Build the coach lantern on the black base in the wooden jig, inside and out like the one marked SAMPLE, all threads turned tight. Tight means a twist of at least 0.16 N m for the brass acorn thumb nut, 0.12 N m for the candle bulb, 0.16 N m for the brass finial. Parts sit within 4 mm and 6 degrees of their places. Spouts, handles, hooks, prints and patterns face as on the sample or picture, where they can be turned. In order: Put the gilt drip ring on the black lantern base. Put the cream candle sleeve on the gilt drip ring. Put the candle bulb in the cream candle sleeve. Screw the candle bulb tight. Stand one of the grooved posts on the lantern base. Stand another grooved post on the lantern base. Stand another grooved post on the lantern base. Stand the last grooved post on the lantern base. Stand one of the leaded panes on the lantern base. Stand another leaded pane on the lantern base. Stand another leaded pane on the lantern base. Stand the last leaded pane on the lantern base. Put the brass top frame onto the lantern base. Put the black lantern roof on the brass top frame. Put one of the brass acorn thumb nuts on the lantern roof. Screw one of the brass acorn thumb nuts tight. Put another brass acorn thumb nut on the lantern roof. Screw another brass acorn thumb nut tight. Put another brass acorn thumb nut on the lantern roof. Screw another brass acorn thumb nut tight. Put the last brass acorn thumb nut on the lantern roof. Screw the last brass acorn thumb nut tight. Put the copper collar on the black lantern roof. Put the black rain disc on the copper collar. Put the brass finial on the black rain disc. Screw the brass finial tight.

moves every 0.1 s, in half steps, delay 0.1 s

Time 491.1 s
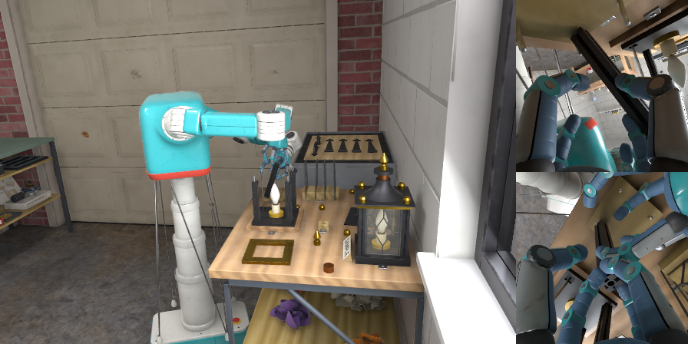C517 R509621658478597509591524466046t500472623i506500624m500531624r497500620e507566582 L506636667451551430587533463058t500527623i525500622m500456623r458500624e474604746

hold
hold
hold
R519508489 L515508487
R527510486 L523508484506496502500
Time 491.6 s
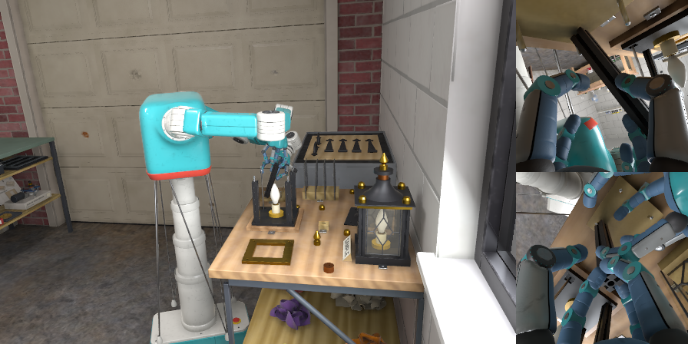C517 R509621658478597509591524466044t500472623i506500624m500530625r497500620e507566582 L506636667450551430587533463058t500527623i525500622m500456623r458500623e474604746

R533512482 L529510482
R542516481498500498500 L535512483r499500500
R547516491500494498500 L537512491508494505500
R548516498500490496500 L538512495r499500500
R545516489498500496500 L529508488
